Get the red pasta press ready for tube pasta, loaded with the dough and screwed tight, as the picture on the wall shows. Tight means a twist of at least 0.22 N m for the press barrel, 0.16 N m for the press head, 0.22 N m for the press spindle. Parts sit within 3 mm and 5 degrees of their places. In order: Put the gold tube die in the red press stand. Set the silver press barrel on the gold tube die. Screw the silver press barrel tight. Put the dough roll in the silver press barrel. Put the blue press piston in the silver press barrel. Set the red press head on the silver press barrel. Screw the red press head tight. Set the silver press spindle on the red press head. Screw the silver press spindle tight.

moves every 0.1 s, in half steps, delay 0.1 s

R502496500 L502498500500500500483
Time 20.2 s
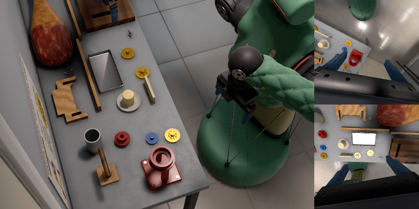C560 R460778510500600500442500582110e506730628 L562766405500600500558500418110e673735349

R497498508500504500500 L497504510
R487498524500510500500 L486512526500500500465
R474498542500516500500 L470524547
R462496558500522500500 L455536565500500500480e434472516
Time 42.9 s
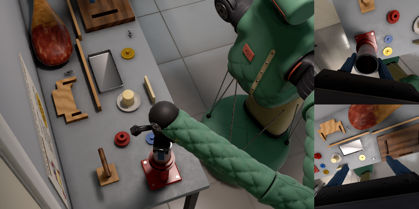C560 R444777534500600500473500596110e510740641 L512811391500600500514500599068e622778332

L502498500500492500500
L504498499500454500500e495488505
L504498499500412500500
L504496499500388500500e501474508
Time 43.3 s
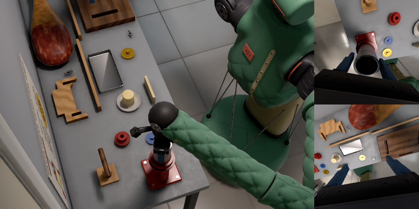C560 R443777534500600500473500596110e510740641 L512812390500600500502500600071e622777333

L502498502500384500500
L502496500500382500500e499474508
L502498500500384500500
L504496499500384500500e499472510
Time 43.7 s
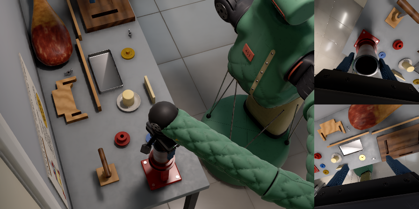C560 R443777534500600500474500596110e510740641 L512812391500600500428500570071e624772334

L504498499500380500500
L504496499500382500500e500470512
L502498500500382500500
L502496500500384500500e498470512
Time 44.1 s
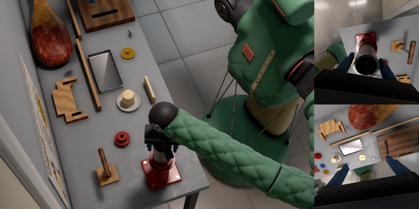C560 R443777534500600500474500596110e510740641 L512812390500600500400500494071e626766336

L502498500500382500500
L504496499500382500500e498468514
L504498499500382500500
L504496499500382500500e496466517
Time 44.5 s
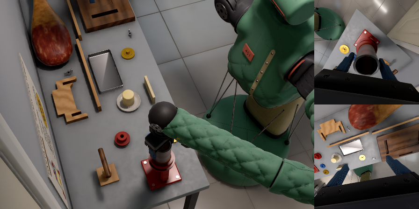C560 R443777534500600500474500596110e510740641 L512812391500600500437500422071e627759338

L504498499500380500500
L502496500500384500500e497464519
L502498500500384500500
L502496500500382500500e495460523
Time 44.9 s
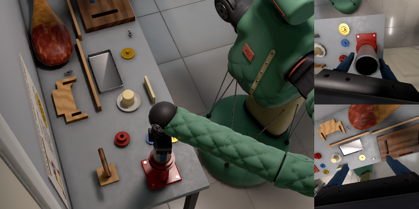C560 R444777534500600500474500596110e510740641 L512812391500600500515500401071e629752341

L504498499500378500500
L504496499500384500500e496460525
L504498501500406500500
L502496500500432500500
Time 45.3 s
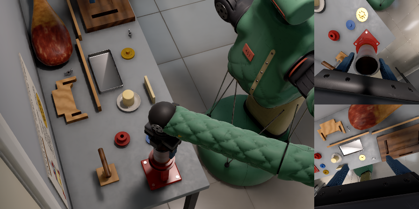C560 R443777534500600500474500596110e510740641 L512812391500600500584500445071e630743346

L502498500500462502500
L504498497500482502460
L504498499500492500460
L504496499500498500460
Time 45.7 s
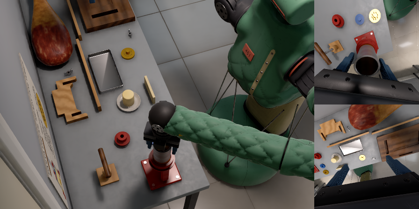C560 R443777534500600500473500596110e510740641 L512812391500600500597500476071e631740348

L502496500500500500460
L502496500500502500490
L502496500500500500490
L502496500500500500490
hold
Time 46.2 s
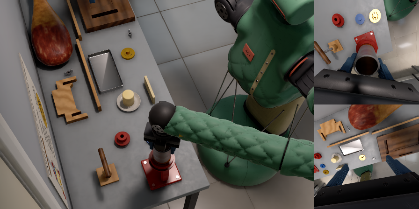C560 R444777534500600500473500596110e510740641 L512812391500600500597500478059e630740348

hold
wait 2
L502496500500548500500e487516492
L502496500500596500500
L502496500500618500500e482544476
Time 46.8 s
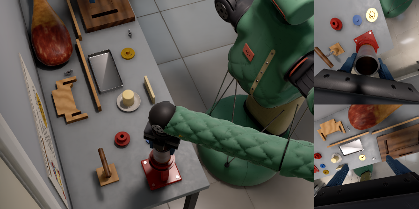C560 R443777534500600500474500596110e510740641 L512812391500600500591500458059e630741347

L502496502500622500500
L502496502500622500500e483544480
L502496502500622502500
L502496502500620502500e483542482
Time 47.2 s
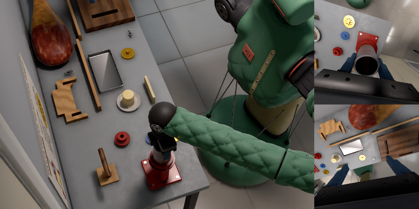C560 R443778534500600500473500596110e510740641 L512812391500600500528500404059e629750342

L502496500500622502500
L502496500500620502500e482540484
L502496500500618502500
L502496500500620502500e484538488
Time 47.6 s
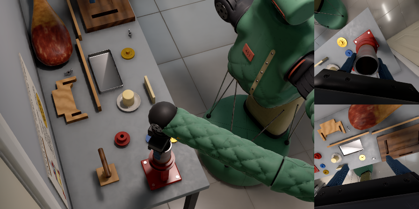C560 R444777534500600500473500596110e510740641 L512812391500600500445500416059e627758339

L502496500500620500500
L502496500500620500500e482536490
L502496500502622500500e482534490
L502496500502622500500
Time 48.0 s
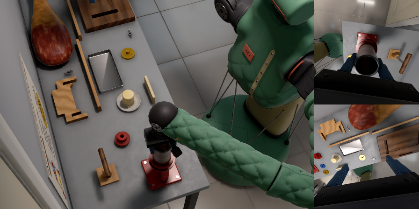C560 R443777534500600500473500596110e510740641 L512812391500600500401500487058e626765336

L502496500502618500500e484536490
L502496500500620500500
L502496500500620500500e483530494
L502496500500620500500
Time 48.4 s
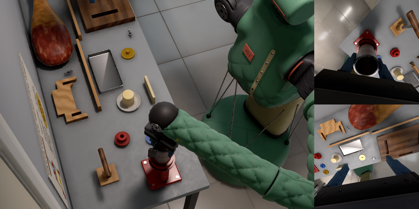C560 R443777534500600500474500596110e510740641 L512812391500600500424500565058e624771334

L502496500500622500500e483532494
L502496500500620500500e483528496
L502496500500610500500
L502496500500572500500
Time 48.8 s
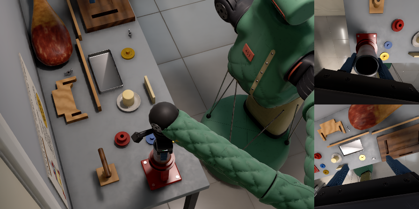C560 R443777534500600500473500596110e510740641 L512812391500600500499500600058e623777333

L502496500500530500500
hold
hold
L502496500500500500512
hold
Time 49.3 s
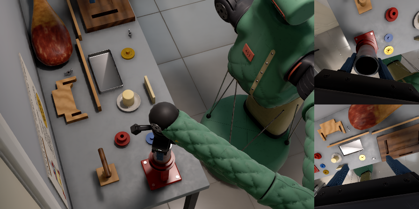C560 R444777534500600500473500596110e510740641 L512812391500600500522500598059e622780332

hold
hold
L504498501500494500500
L504498501500456500500e495488505
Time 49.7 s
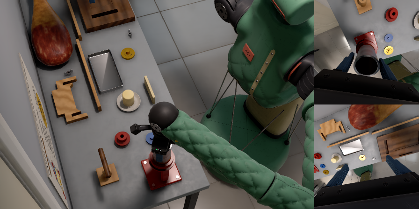C560 R443777534500600500474500596110e510740641 L512812391500600500522500598071e622779332

L504498499500412500500
L504496499500388500500e499478506
L504496499500382500500e499474508
L502496500500382500500
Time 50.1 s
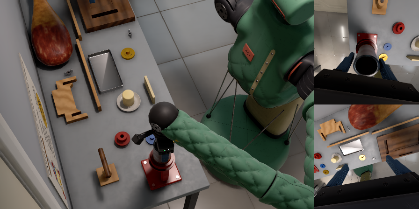C560 R444777534500600500473500596110e510740641 L512812391500600500471500596071e623776333

L502496500500380500500e499474508
L502498500500378500500
L504496499500380500500e499470510
L504496499500380500500
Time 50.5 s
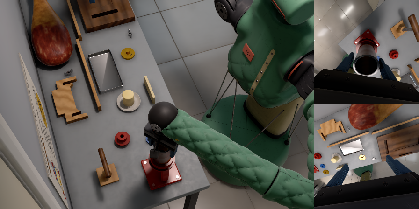C560 R443777534500600500473500596110e510740641 L512812391500600500409500542071e624770334

L504494499500378500500e500470512
L502498502500380500500
L502496500500382500500e498468514
L502496500500380500500
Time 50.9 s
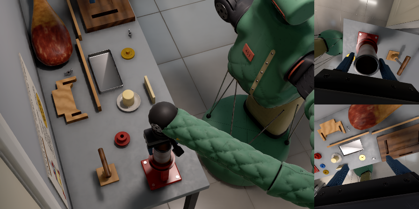C560 R444777534500600500474500596110e510740641 L512812391500600500409500459071e626764336

L504496499500380500500e500466514
L504496499500380500500
L504496499500382500500e498466516
L504498499500382500500
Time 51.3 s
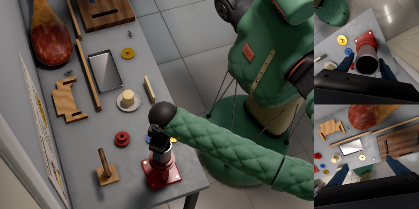C560 R443777534500600500473500596110e510740641 L512812391500600500472500404071e628756339

L504496499500380500500e497462521
L502496500500382500500
L502496500500378500500e496458525
L504496499500384500500
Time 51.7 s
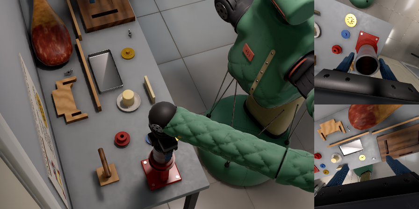C560 R443777534500600500473500596110e510740641 L512812391500600500554500416071e629748343

L504496499500404500500e495466521
L504498499500430500500
L504496499500456500500
L504498499500476500460
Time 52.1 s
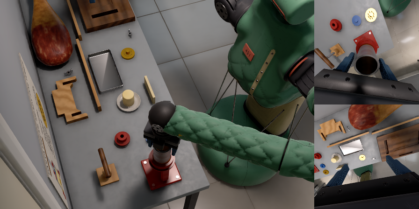C560 R444777534500600500473500596110e510740641 L512811391500600500595500469071e630741347

L502498500500492502460
L502498500500498502460
L502496500500500500490
L504496499500500500490
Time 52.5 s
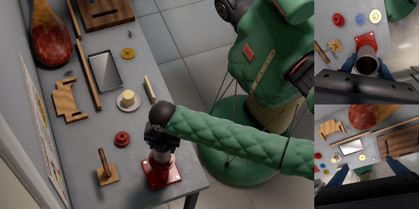C560 R444777534500600500473500596110e510740641 L512812391500600500598500480058e630740348

L502496500500500500490
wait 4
L504496499500548500500e487520492
L502496500500596500500
L502496500500620500500e484548474
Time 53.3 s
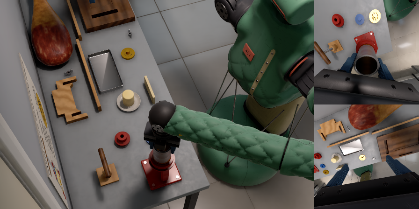C560 R443777534500600500473500596110e510740641 L512812391500600500595500469058e630741347

L502496500500620502500e483544478
L502496500500620502500
L502496500500622502500e483546480
L502496500500618502500
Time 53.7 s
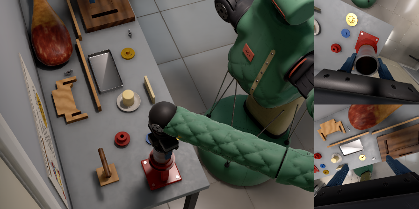C560 R443777534500600500473500596110e510740641 L512812391500600500539500408058e629750342

L500496502500618502500e482540484
L500496502500618502500
L500496502500620502500e482538486
L502496502500618502500
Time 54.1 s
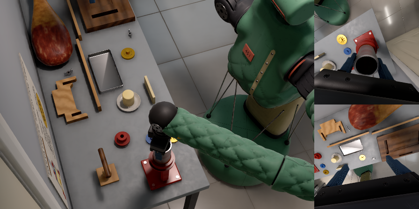C560 R444777534500600500473500596110e510740641 L512812390500600500456500410058e628758339

L503496504502620500500e482536488
L503496504502620500500
L503496504502622500500e482536490
L503496504502620500500
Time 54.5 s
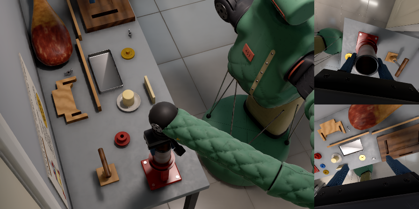C560 R443777534500600500473500596110e510740641 L512812390500600500404500474058e626765336

L503496504502622500500e483534492
L503496504502622500500
L505496503500620500500e483530494
L505496503500620500500
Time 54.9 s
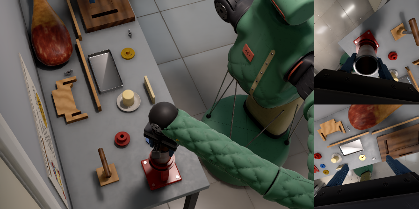C560 R443777534500600500473500596110e510740641 L512812390500600500417500555058e624771334

L505496503500620500500e483530494
L505496503500620500500
L505496503500610500500e483528496
L504496501500576500500
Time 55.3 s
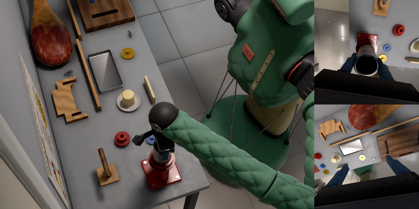C560 R443777534500600500474500596110e510740642 L512812391500600500486500599058e623777333

hold
hold
L504496501500500500500
L504498499
hold
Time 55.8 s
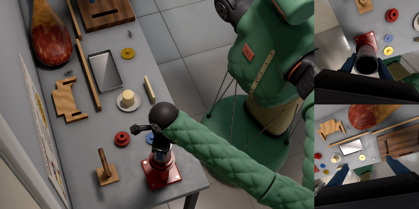C560 R443777534500600500473500596110e510740641 L512812391500600500520500598058e622779332

hold
hold
L504498499500500500512
hold
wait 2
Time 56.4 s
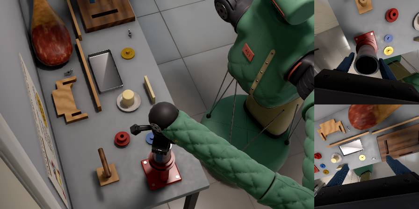C560 R444777534500600500473500596110e510740641 L512812390500600500520500598070e622779332

L502498500500498500500
L502496502500466500500
L504496501500422500500e497486505
L504496501500394500500
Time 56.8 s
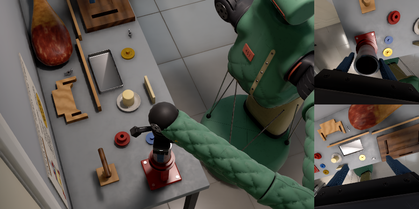C560 R443777534500600500473500596110e510740641 L512812391500600500505500600070e622779332

L504496501500386500500e497474508
L504496501500384500500
L504498499500384500500e499476508
L504498499500386500500
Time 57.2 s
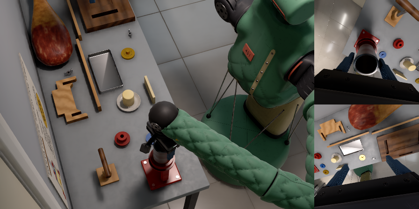C560 R444777534500600500474500596110e510740641 L512812391500600500431500572070e623774333

L502496500500386500500e499474508
L502496500500386500500
L504496499500384500500e499472510
L504498499500384500500
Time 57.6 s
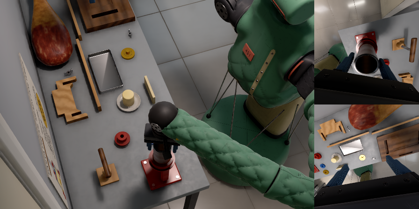C560 R443777534500600500473500596110e510740641 L512812391500600500400500499070e625768335

L502498500500386500500e500470512
L502498500500386500500
L504496499500384500500e498470512
L504496499500386500500
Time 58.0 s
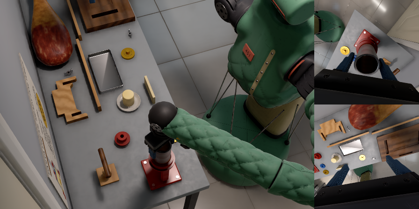C560 R443777534500600500473500596110e510740641 L512812391500600500433500426070e626762337

L504496499500386500500e498468514
L504498499500386500500
L502496500500386500500e499466518
L502498500500384500500
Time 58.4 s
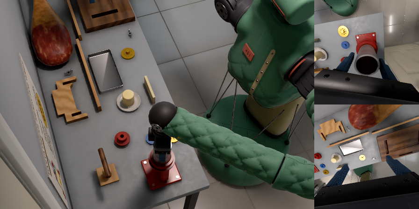C560 R443777534500600500474500596110e510740641 L512812391500600500508500400070e628755340

L502496500500386500500e497464521
L504498499500386500500
L504496499500384500500e495460523
L504498499500400500500
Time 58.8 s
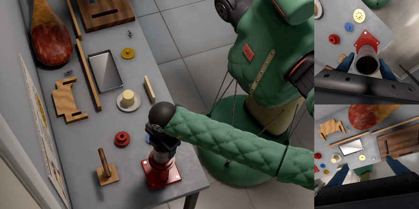C560 R443777534500600500473500596110e510740641 L512812391500600500578500437070e629747344

L502496500498422502500
L504498499500452500500
L504496499500474500460e491492507
L504498499500490500460
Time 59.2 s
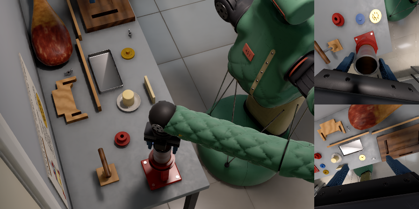C560 R443777534500600500474500596110e510740641 L512812391500600500598500481070e630742347

L502498500500498500460
L504498499500500500490
L504498499500500500490
L504498499500500500490
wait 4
L504498499500546500500e486520490
